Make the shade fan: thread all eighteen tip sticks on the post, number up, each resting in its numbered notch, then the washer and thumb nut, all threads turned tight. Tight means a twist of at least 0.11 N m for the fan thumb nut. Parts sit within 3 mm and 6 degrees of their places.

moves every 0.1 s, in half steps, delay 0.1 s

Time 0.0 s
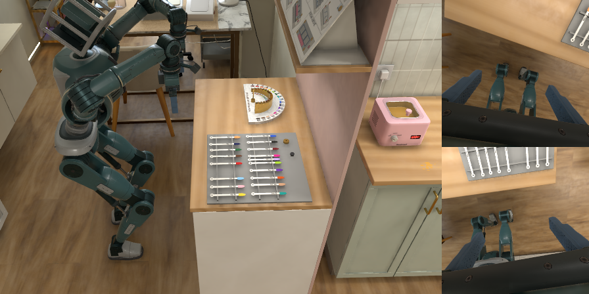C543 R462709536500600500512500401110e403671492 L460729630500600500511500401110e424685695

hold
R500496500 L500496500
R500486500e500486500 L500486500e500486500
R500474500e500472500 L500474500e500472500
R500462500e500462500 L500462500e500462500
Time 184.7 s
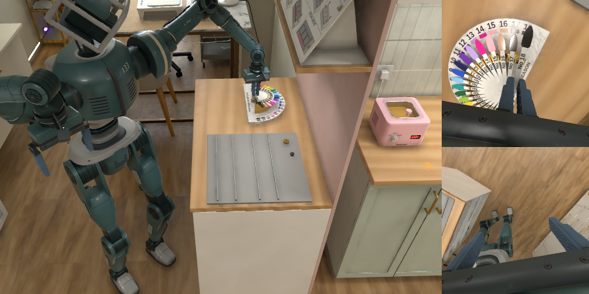C543 R408671425501600500431500427110e337633441 L543772635500600501401501485007e489665635

L501504512
L500504504500504500500
L500502502
hold
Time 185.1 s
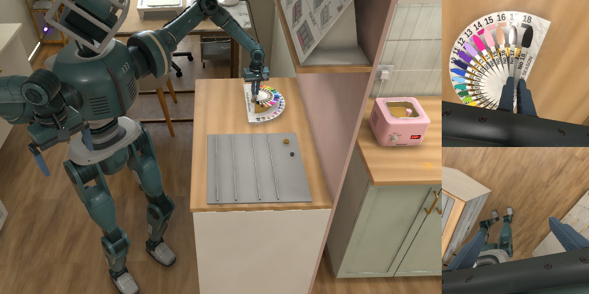C543 R408671425501600500431500427110e337633441 L543772637500600501401501489007e489666635

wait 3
L502502500
L502504500
L500506500
L500506500
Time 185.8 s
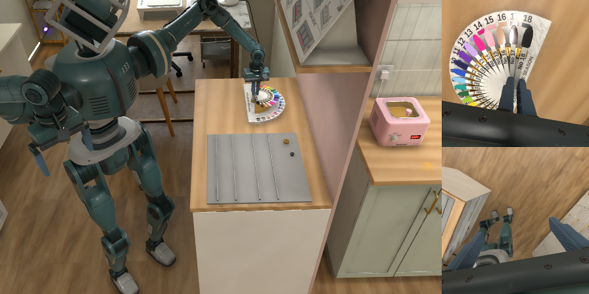C543 R408671425501600500431500427110e337633441 L544773637500600501401501489007e489667635

L500506500
L500508502
L500508502
L500508500
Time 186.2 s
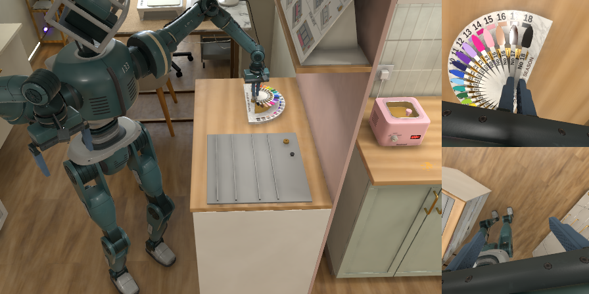C543 R408671425501600500431500427110e337633441 L544775637500600501401500489007e489668635

L500508500
L500508500
L500508500
L500506500
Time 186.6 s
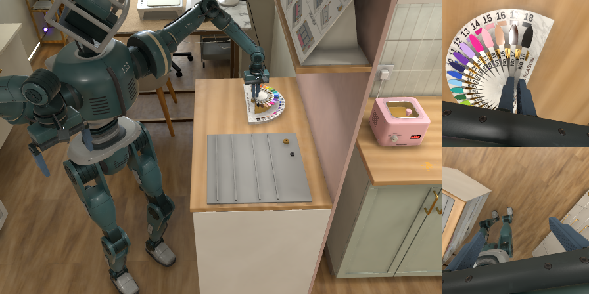C543 R408671425501600500431500427110e337633441 L544776637500600501401500489007e490669635

L500504500
L500502500500500500510
L500500500500500500507
L500500500
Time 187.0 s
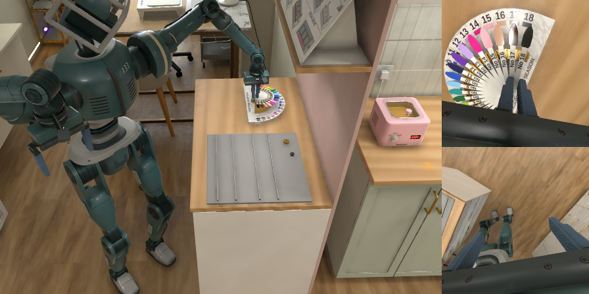C543 R408671425501600500431500427110e337633441 L544777637500600501401501489016e490670635

hold
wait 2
L503488488500494500520
L511478475500488500500
L518476458500478500500
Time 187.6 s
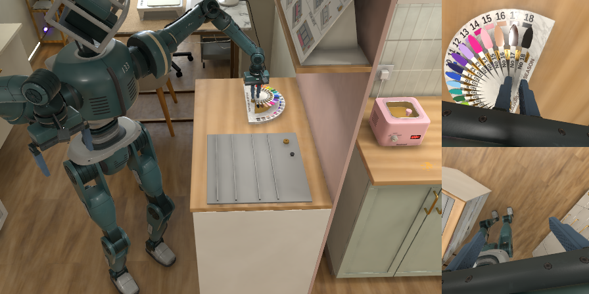C543 R408671425500600500431500427110e337633441 L544775635500600501401501486020e490668634

L522480442498470500500
L527484432498464500500
L529486429500462500500
L530490425500462500500
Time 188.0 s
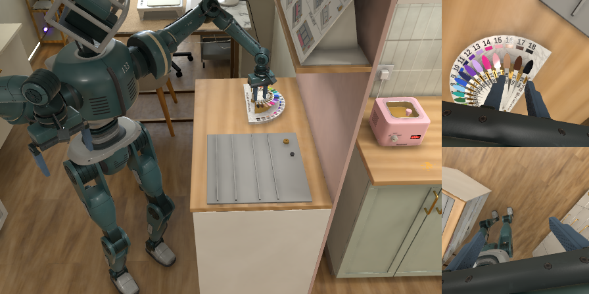C543 R408671425500600500431500427110e337633441 L550771622501600501407501463034e492670633

L530494425500462500500
L532496427500462500500
L532496427498462500500
L532498427498462500500
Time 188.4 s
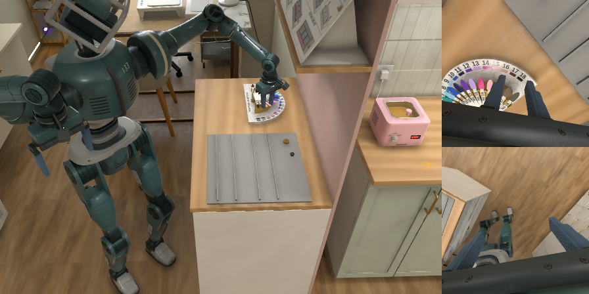C543 R408671425500600500431500427110e337633441 L557770606500600501421501439034e496681631

L532500425500460500500
L530504425500462500500
L530506425500462500500
L530508425500462500500
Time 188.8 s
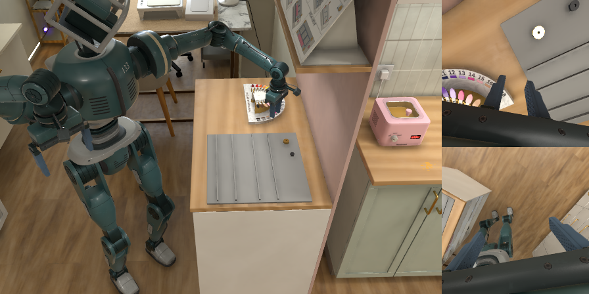C543 R408671425500600500431500427110e337633441 L564770589500600501442501418034e501697624

L532510425500462500500
L532514425500462498500
L530518427500462498500
L530524427500462500500
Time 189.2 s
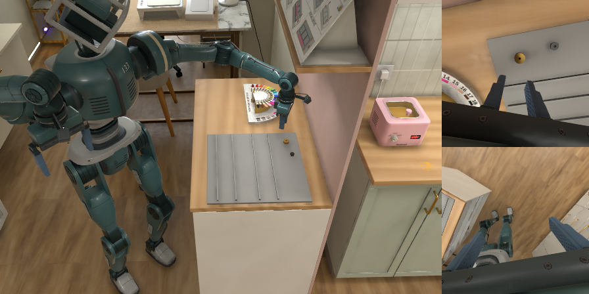C543 R408671425500600500431500427110e337633441 L571773573501600501468501405034e507709609

L530528425500464500500
L527536430500466498500
L524544440500470498500
L516542461500480498500
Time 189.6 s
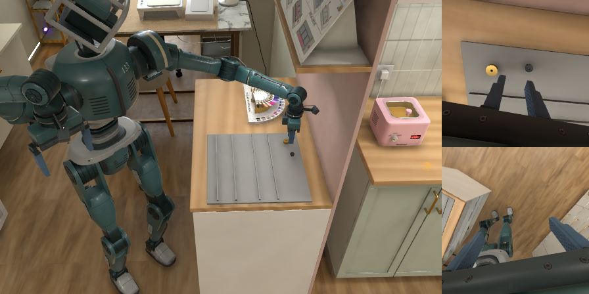C543 R408671425501600500431500427110e337633441 L577780557501600501495501400034e511715589

L508534481500490500500
L503520494
hold
hold
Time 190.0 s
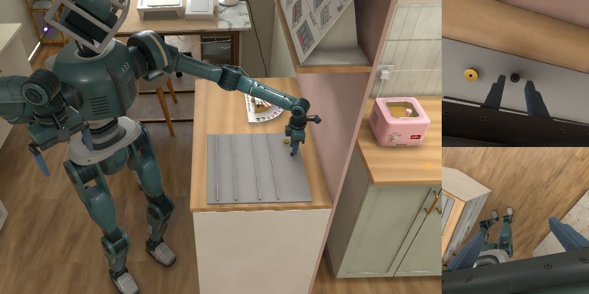C543 R408671425501600500431500427110e337633441 L578786554500600501503501400034e511717584

hold
L498508500500500498494
L496516500
L496520500
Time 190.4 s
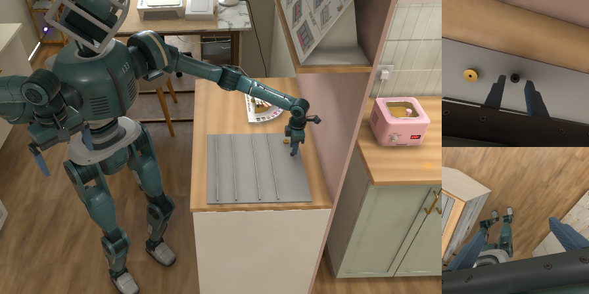C543 R408671425501600500431500427110e337633441 L578787554501600501503501400028e511718584

L498520500
L498518500
L500512500
L500508500
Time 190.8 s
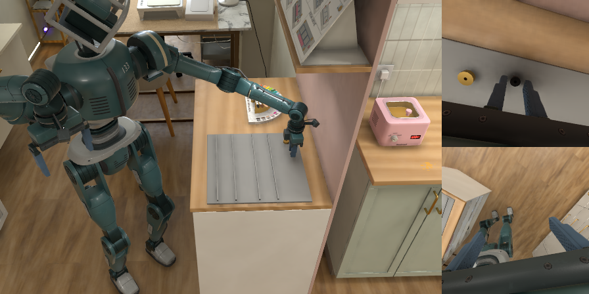C543 R408671425500600500431500427110e337633441 L578791554501600501503501400028e511719583

hold
hold
L500500500500500500472
hold
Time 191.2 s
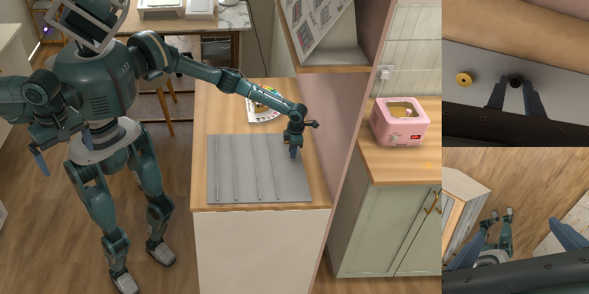C543 R408671425501600500431500427110e337633441 L578792553501600501503501400028e510719582

hold
hold
hold
hold
L498484504
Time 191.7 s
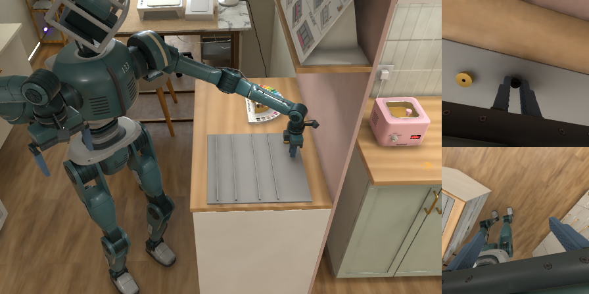C543 R408671425501600500431500427110e337633441 L578792554501600501503501400017e510719582

L495466514
L488452535
L480446554
L474450574
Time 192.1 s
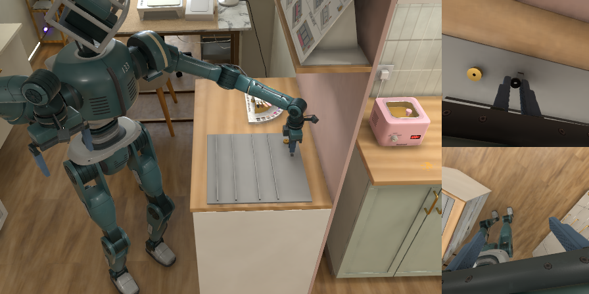C543 R408671425500600500431500427110e337633441 L576784559502600501503501400017e509716596

L469458585
L466466593e474448600
L464472595
L464478597
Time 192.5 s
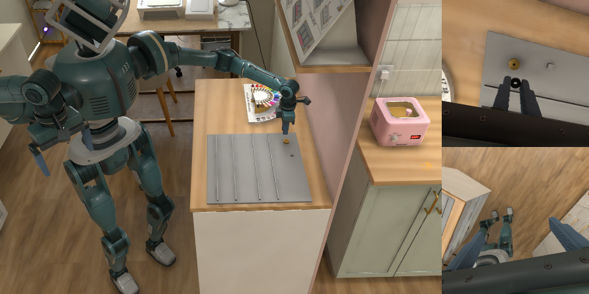C543 R408671425500600500431500427110e337633441 L569775577502600501502501400017e504706617

L466482597
L466484597
L464488595
L464492597
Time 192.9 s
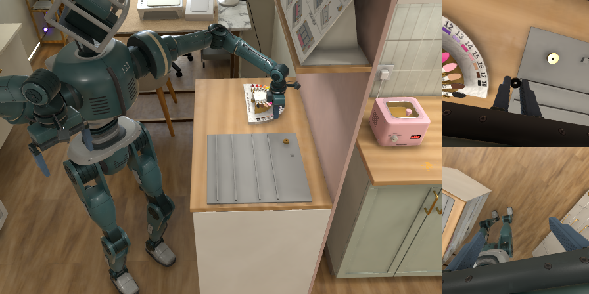C543 R408671425500600500431500427110e337633441 L561771598501600501502501400017e498684630

L464494599
L464498597
L464500597
L466500597
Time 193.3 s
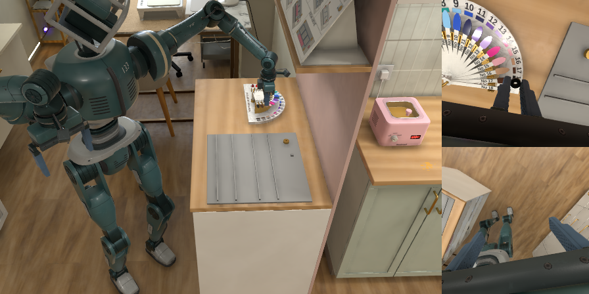C543 R408671425501600500431500427110e337633441 L552770620501600501502501400017e494667631

L466502597
L467504587
L472506578
L478508556
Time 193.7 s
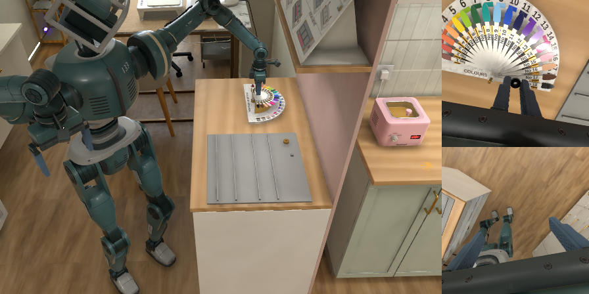C543 R408671425501600500431500427110e337633441 L545771640501600501503501400017e490664633

L486508535
L494506516
L497504506
L498502502
